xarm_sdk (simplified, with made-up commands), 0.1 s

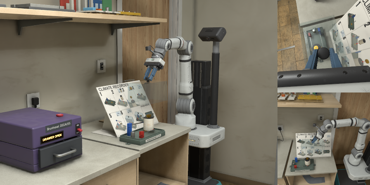R 595 53 314, 58 -5 -82, -14 -99 -4, 29. Camera 2297 1236 555, -80 -58 -15, -59 81 0
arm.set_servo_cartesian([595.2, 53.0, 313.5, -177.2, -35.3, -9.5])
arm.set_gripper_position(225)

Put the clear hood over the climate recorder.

arm.set_servo_cartesian([641.6, 74.7, 300.0, -178.1, -34.5, -9.0])
arm.set_gripper_position(1)
